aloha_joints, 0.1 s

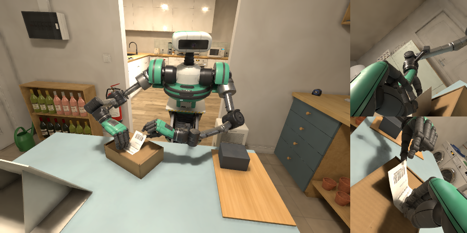R joints 39 50 -17 91 94 -82 -55, 521 -268 891, 4 15 -99, 33 93 15, 0, tips 16 48 122, 21 57 126, 4 49 124, -13 51 121, -27 52 109. L joints 54 16 -56 78 139 -44 -89, 488 -169 948, -2 -87 -50, 1 50 -87, 9, tips 14 -28 124, 15 -61 125, 7 -43 74, -10 -41 65, -21 -40 59. Torso joints 220. Base. Camera 1120 15 1341, -90 -7 -43, -10 99 4
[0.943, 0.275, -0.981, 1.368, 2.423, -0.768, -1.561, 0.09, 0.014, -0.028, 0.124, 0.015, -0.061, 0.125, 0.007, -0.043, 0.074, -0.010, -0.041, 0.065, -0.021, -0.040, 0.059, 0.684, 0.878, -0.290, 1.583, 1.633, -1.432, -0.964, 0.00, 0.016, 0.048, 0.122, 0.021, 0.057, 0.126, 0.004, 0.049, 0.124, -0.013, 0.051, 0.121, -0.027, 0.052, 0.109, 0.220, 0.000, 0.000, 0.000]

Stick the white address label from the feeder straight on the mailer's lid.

[1.096, 0.415, -1.046, 1.471, 2.310, -0.733, -1.292, 0.01, 0.015, -0.036, 0.122, 0.015, -0.061, 0.125, 0.007, -0.043, 0.074, -0.010, -0.040, 0.066, -0.021, -0.039, 0.060, 0.680, 0.876, -0.301, 1.576, 1.616, -1.429, -0.973, 0.00, 0.016, 0.045, 0.123, 0.021, 0.051, 0.124, 0.004, 0.050, 0.124, -0.013, 0.051, 0.121, -0.027, 0.053, 0.109, 0.220, 0.000, 0.000, 0.000]
